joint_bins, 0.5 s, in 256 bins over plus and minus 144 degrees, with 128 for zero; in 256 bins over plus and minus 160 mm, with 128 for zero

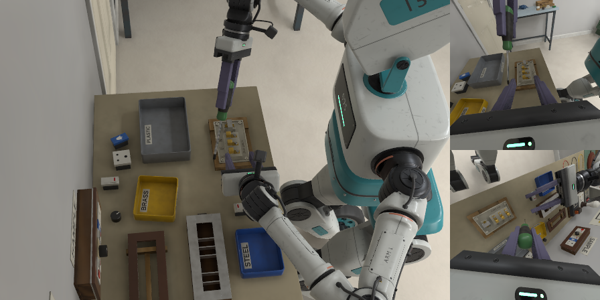R joints 102 44 -74 109 -69 76 -82, 434 -49 200, 14 54 -83, 44 72 54, 29. L joints 91 67 -91 124 -54 41 -44, 392 63 114, 9 -84 -53, -99 -10 -1, 50. Torso joints 206. Base. Camera 510 872 1243, -6 -59 -80, -100 2 5

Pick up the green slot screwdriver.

139 121 122 126 129 138 161 1 127 129 128 128 128 127 127 100 128 128 128 128
